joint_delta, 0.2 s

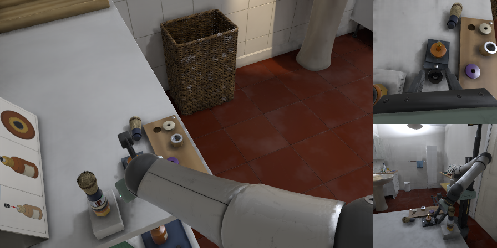R joints -102 60 -57 99 -141 -26 25, 405 488 20, 56 4 -83, 19 -98 9, 47. Torso joints 505. Camera -20 505 636, 65 -22 -73, -39 -92 -6

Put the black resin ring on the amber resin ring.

R500500500500500500500453
